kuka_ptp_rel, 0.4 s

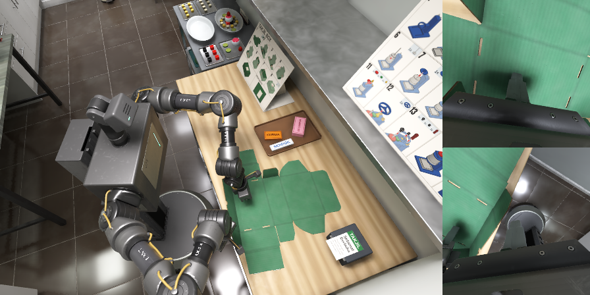R joints 118 44 -119 133 -66 10 27, 402 -269 101, -1 7 -100, -52 -86 -6, 0. L joints 104 -12 -118 92 -62 -3 26, 502 -56 17, 28 -2 -96, 19 -98 7, 0. Torso joints 695. Base. Camera 489 -530 1183, -9 53 -84, 100 2 -9

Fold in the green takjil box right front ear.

R: PTP_REL {A1 -9.35, A2 -1.05, A3 -1.93, A4 -3.12, A5 1.80, A6 -9.58, A7 -19.41}
L: PTP_REL {A1 0.06, A2 -0.04, A3 0.05, A4 0.20, A5 -0.08, A6 -0.10, A7 0.21}
L: GRIP(0.3)
